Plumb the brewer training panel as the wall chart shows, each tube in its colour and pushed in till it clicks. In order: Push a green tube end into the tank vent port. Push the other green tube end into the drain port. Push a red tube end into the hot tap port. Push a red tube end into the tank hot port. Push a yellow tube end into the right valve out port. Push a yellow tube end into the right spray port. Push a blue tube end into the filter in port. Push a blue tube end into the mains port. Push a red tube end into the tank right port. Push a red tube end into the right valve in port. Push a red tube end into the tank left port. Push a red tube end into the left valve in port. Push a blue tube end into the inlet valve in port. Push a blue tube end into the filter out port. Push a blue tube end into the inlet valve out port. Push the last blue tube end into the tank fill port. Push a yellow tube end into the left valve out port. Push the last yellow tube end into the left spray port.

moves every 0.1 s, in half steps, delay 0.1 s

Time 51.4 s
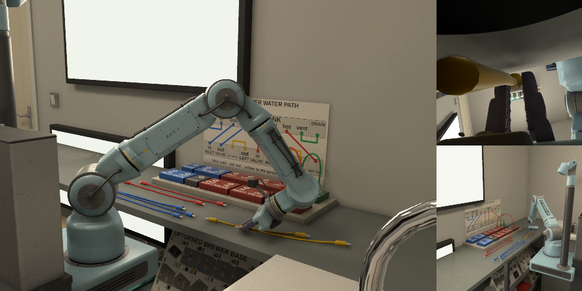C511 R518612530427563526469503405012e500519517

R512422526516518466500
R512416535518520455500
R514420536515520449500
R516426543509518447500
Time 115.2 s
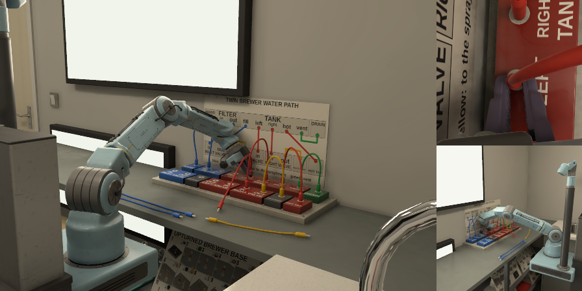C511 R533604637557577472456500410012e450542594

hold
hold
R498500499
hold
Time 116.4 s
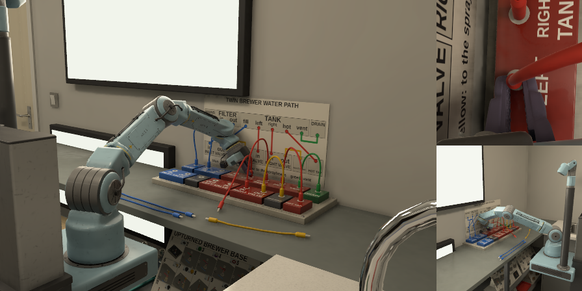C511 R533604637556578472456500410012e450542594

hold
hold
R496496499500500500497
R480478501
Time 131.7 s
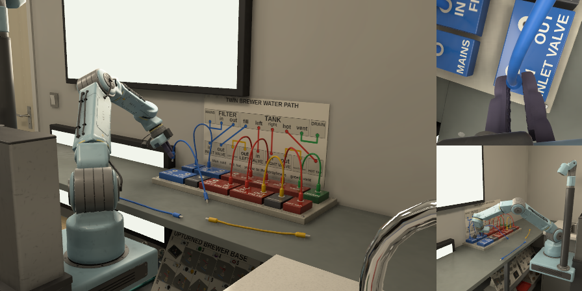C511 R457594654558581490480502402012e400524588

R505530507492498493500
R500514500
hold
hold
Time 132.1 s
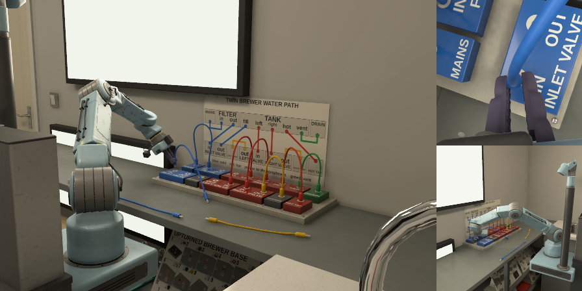C511 R457598655560579488481500402012e399528590

R500500500
R500502500501500498500
R500508500501500496500
R498512499
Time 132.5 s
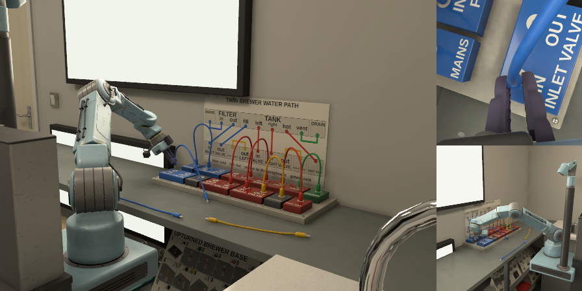C511 R457598655561578488481501402012e398529590

R500514500500500497500
R501514498
R500514500
R500516500
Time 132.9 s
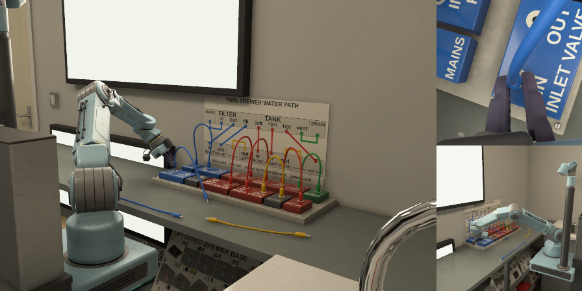C511 R457601655563577488481501402012e398530591

R499520502
R499526502
R499532502
R499540502
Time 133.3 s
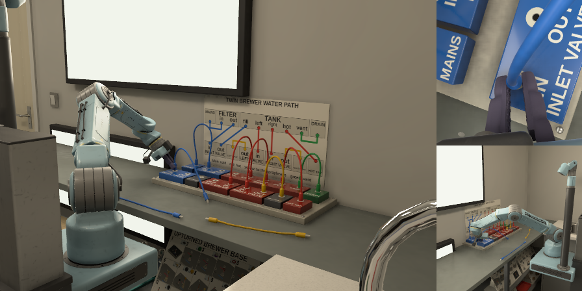C511 R457603655563576488481501402012e397532592

R499546502
R497544500
hold
R497538500
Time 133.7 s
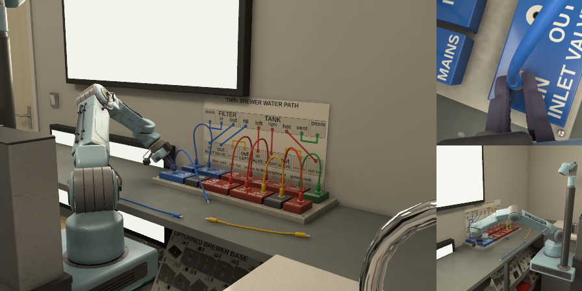C511 R457604655564576488481501402012e397533592

R497522500
R497510500
R497502500
R497496500
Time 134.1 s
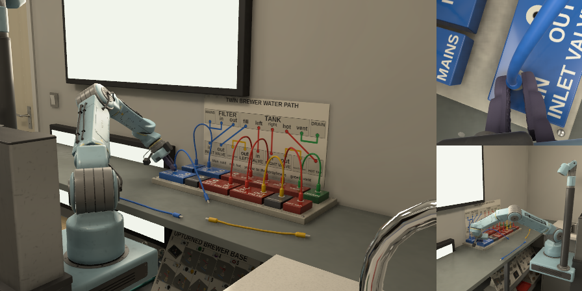C511 R457604655563577488481501402012e397532592

hold
hold
hold
R500500500500500500500
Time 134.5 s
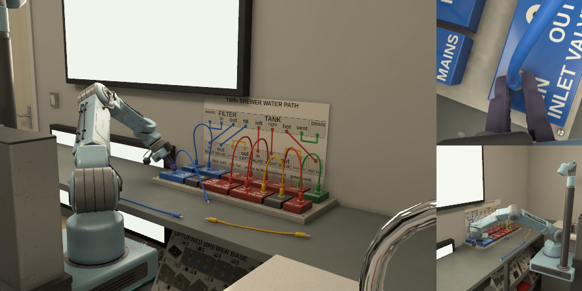C511 R458604655563577488481501402012e397532592

hold
hold
hold
R500500500500500500518
hold
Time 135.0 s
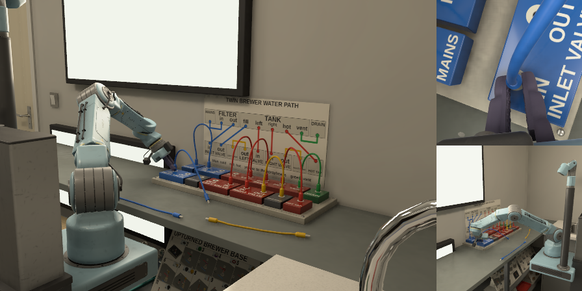C511 R458604655563577488481501402015e397532592

hold
hold
R494494498500500500497
R478478494499498502500
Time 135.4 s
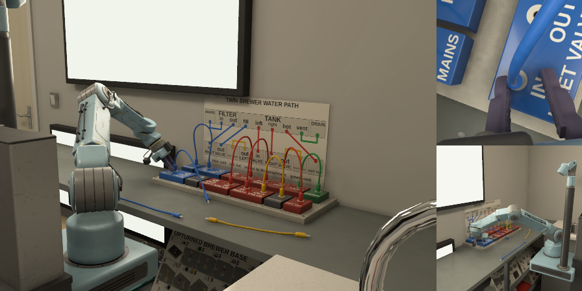C511 R457604655563577488481501402030e397532592

R462458483495494503500
R447444451486484507500
R445440423478476510500
R458454417471468512500
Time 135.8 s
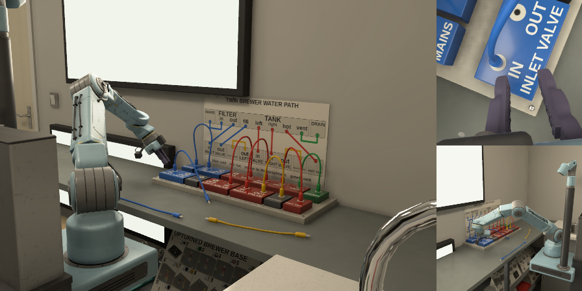C511 R448594646560579489493491401028e393519582

R470466416468464515500
R475470412468462515500
R480476416471462515500
R484484420470460516500
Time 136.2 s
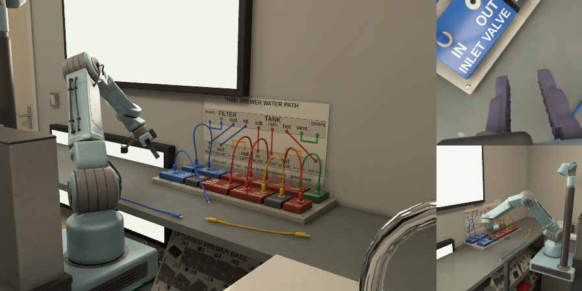C511 R442587628555583487522470407028e395503567

R490486420470458516500
R493492420471458515500
R497494418473460516500
R500498418474460517500
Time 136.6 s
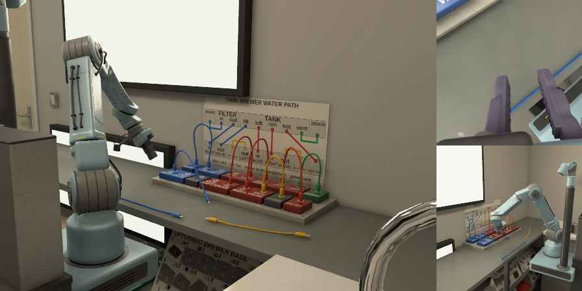C511 R440585610549586485553457427028e402493554

R506504420474458517500
R510510418474458517500
R515518418476458516500
R527530420477458517500
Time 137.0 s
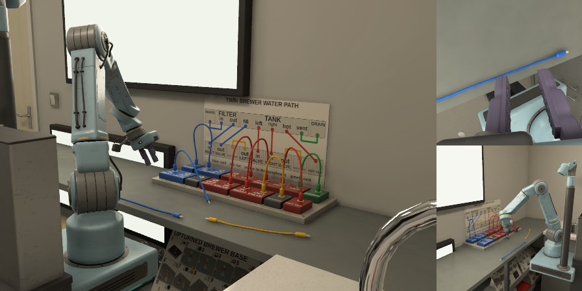C511 R442587593542589483578455457028e409487542

R535542429480460517500
R543554450483466514500
R542558473485470511500
R531546498491480508500
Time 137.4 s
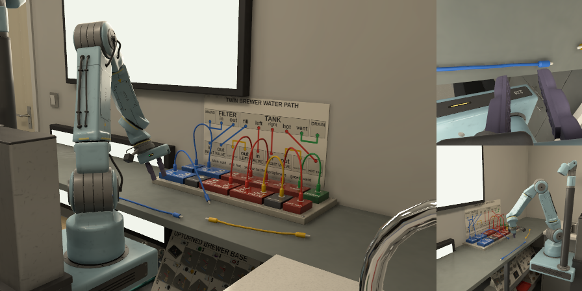C511 R451598581537591482591460486028e415487544

R519532509495488506500
R509514508
R503504503
hold
